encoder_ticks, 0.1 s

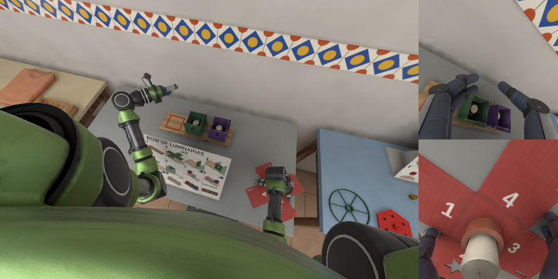R joints 0 -19 103 -39 -95 -74, 316 -288 1, 0 0 -100, 26 97 0, 126, tips 0 -92 134, 12 93 134, -12 93 134. L joints 37 4 114 82 -84 76, 581 346 337, 82 -20 -54, 13 -85 51, 33, tips 0 26 145, 12 -24 146, -12 -24 146. Torso joints 723. Base. Camera 92 19 908, 43 12 -90, 27 -96 0
2047,1835,3216,1608,972,1200,126,0,-92,134,12,93,134,-12,93,134,2464,2092,3347,2976,1088,2918,33,0,26,145,12,-24,146,-12,-24,146,723,0,0,2048

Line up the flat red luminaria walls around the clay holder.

2048,1831,3233,1608,956,1192,126,0,-91,134,12,92,135,-12,91,135,2464,2092,3349,2976,1088,2919,33,0,26,145,12,-24,146,-12,-25,147,723,0,0,2048
